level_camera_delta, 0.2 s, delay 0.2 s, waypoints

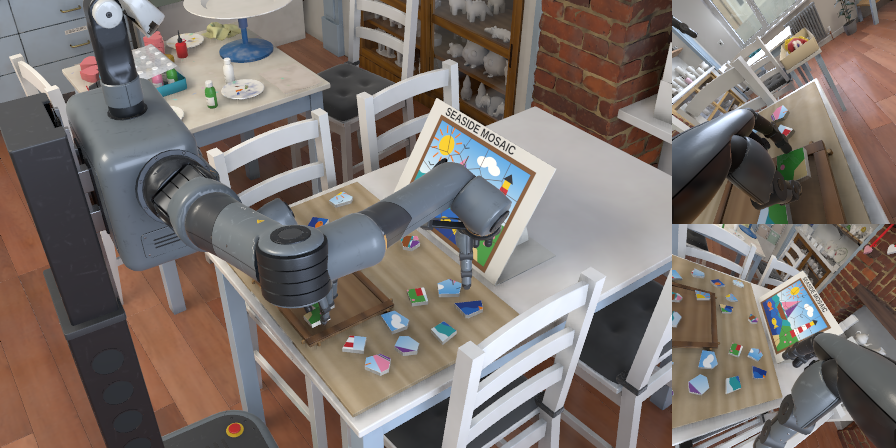R 192 887 1073, -1 100 0, 18 0 98, 96, tips 17 -13 122, 29 106 123, 6 107 125, -18 107 121. L -101 1117 1200, 7 99 -10, -75 11 66, 22, tips 16 -19 123, 26 -71 125, 6 -44 67, -13 -41 59. Base. Camera 1903, -3 59 80, 100 6 0

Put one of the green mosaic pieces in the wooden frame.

R500500500499500499500t500500500m500500500r500500500 L499513499499497499486t501493499i500507499m500500500r500500500 B501500500
